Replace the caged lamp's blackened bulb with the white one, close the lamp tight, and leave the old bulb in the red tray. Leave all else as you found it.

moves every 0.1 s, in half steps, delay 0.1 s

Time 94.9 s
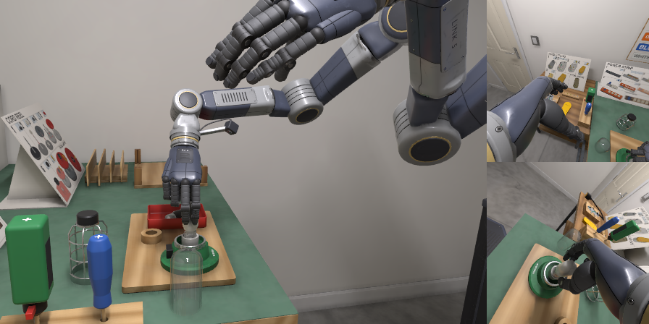C514 R478573442501600501519501402036t515521624i524572625m506572626r490541566l479539560e539516498 L505498365448578536564507577096t515512623i521394624m504394625r487393622l472396602e578519408

R503500497498420501500t500505500i500495500m500494500
R501496497498464501500t500499500i500495500m500494500
Ri500499500m500494500
Rt500503499i500498499m500499499
Rt500511498i499496499m499498498r500500498l500501499
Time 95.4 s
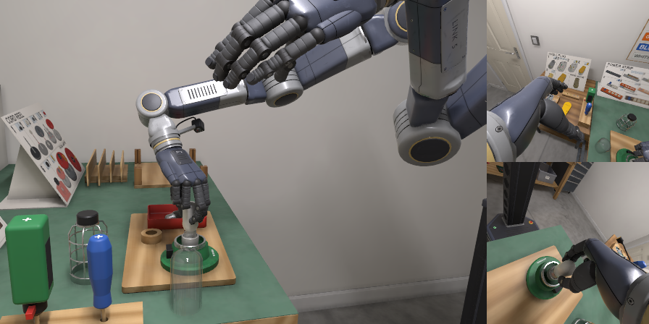C514 R478573441500600499569499428028t515522625i524567626m507565626r490541566l479539560e526506485 L505498365448578536564507577096t515512623i521394624m504394625r487393622l472396602e578520408

R503500501502530499500t501514497i499494498m499496497r500500497l501500497
R503500501502574499500m500494498l501500497
R504500501503600501500r500500497l501501497e578556581
R504500501503608501500i499493498r500500497l501500497
R504500501500610500500t502513497m500493497r500500497l500500498
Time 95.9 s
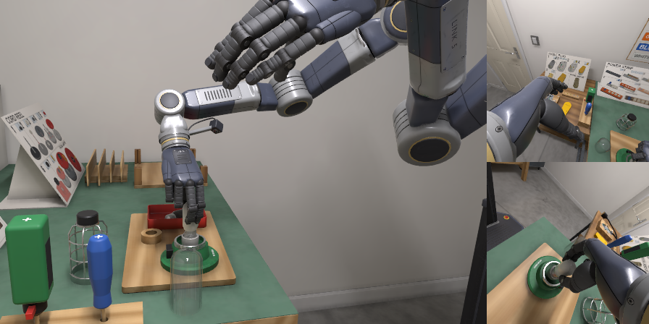C514 R478573442500600501520501402026t514526624i524567625m507566625r490541562l479540556e541517500 L505498365448578536564507577096t515512623i521394624m504394625r487393622l472396602e578519408

R504502499500610500500t503515496i499492498m499492497r500500497l500500498
R506502498500606500500r500500497l500500498e582550512
R506500498501602502500l500501498
R505500496501600502500r500501498l500501498
R505500496500600500500
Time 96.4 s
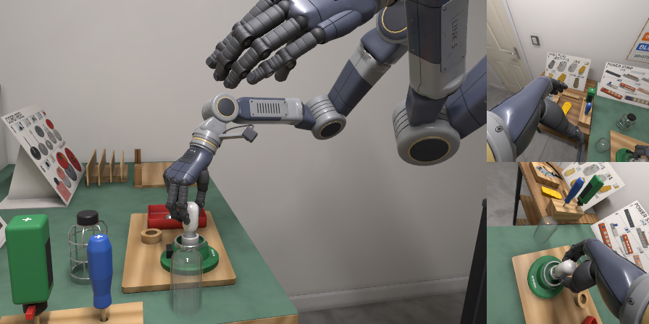C514 R478574442501600500428501431025t514526624i524567625m506565625r490540558l479540553e562531500 L505498365448578536564507577096t515512623i521394624m504394625r487393622l472396602e578519408

R503500497502604499500
R503500495502608499500t504515496i498491498r499501499l500501499
R505500496503608501500
R505500496503608501500e452496451
R503500497502610499500i499492498r500501499
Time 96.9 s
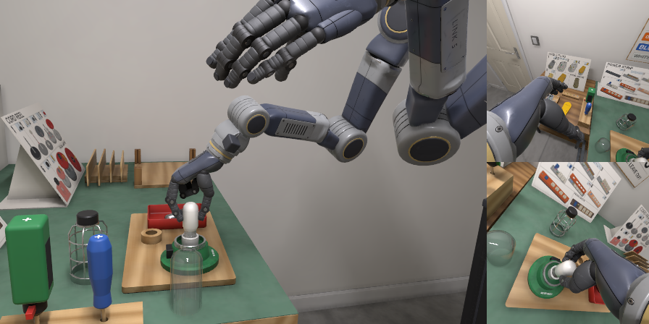C514 R478574442501600499401501513025t514526624i524566625m506565625r490542557l478541551e566538486 L505498365448578536564507577096t515512623i521394624m504394625r487393622l472396602e578519408

R503500497502610499500
R503498495504592499500t502510498i499495499m500496499
R503498495504550499500t500502500i500499500m500499500r500499500
Rt500499500i500501500m500501500
Rt501498500i500503500m500502500
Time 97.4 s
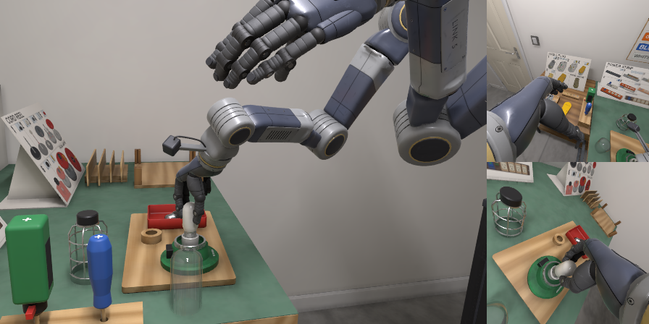C514 R478574442500600499443500582026t513525624i524567625m506566625r490542556l478541551e550534474 L505498365448578536564507577096t515512623i521394624m504394625r487393622l472396602e578520408

Rt501497500i500504500m500503500
Rt501497500i500504500m500503500
Rt500498500m500503500
hold
Rm500503500r500500503l500499501
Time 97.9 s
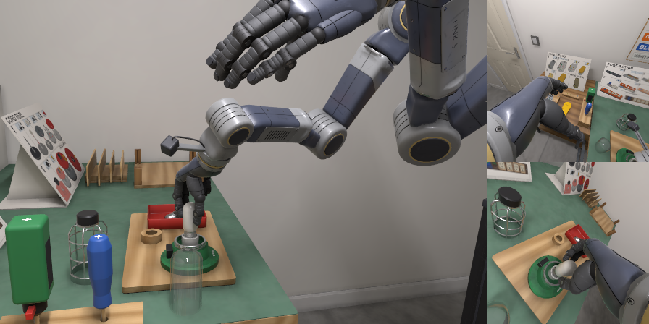C514 R478574441500600500443500582034t514521624i524572625m506570625r490542556l478541551e550533474 L505498365448578536564507577096t515512623i521394624m504394625r487393622l472396602e578520408

Rt501500500i500501500r500499504l501498505
Rm501502500l500499504
R502494499r500499506l500499503
R502492499500482500500l500500502e505500515
R502496499500440500500r500500504e535512541
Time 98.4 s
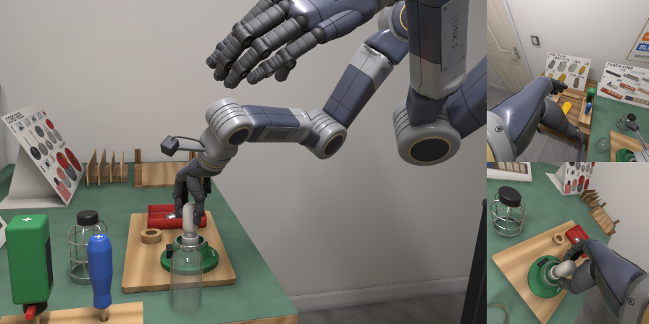C514 R478573441500600500442500581037t515521624i524573625m506573625r490540563l478539555e550533475 L505498365448578536564507577096t515512623i521394624m504394625r487393622l472396602e578519408

R503500501498406501500r500500502l501500502
R504498501498394501500
R504496499498392501500r500500501l500500502e561512549
R501498497499390503500l500500502
R499498498499392503500e514484559
